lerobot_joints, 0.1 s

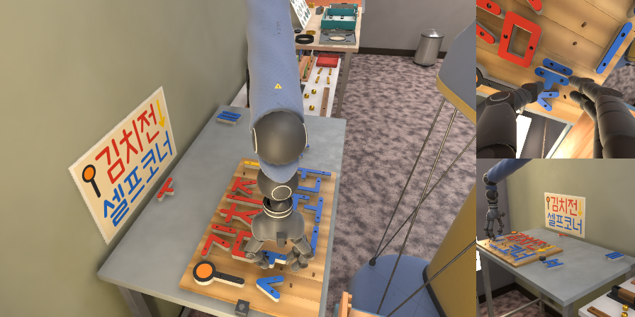R joints 91 -4 -117 91 -64 1 3, 627 221 65, -3 -1 -100, -100 -5 3, 44, tips 0 -32 177, 15 32 180, -15 38 178. Torso joints 830. Base. Camera 685 655 724, 4 -78 -62, -100 0 -5
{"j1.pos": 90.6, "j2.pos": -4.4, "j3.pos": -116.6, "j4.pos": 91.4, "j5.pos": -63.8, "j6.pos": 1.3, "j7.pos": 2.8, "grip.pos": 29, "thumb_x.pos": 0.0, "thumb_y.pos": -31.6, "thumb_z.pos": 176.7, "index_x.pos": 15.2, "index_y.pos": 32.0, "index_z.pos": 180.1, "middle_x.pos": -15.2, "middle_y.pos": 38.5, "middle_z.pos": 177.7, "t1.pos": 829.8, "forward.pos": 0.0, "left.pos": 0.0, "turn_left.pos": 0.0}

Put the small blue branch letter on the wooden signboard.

{"j1.pos": 90.2, "j2.pos": -5.1, "j3.pos": -116.8, "j4.pos": 90.5, "j5.pos": -63.1, "j6.pos": 1.4, "j7.pos": 0.6, "grip.pos": 19, "thumb_x.pos": 0.0, "thumb_y.pos": -26.8, "thumb_z.pos": 175.8, "index_x.pos": 15.2, "index_y.pos": 24.8, "index_z.pos": 178.4, "middle_x.pos": -15.2, "middle_y.pos": 37.7, "middle_z.pos": 177.6, "t1.pos": 829.9, "forward.pos": 0.0, "left.pos": -0.1, "turn_left.pos": 0.0}
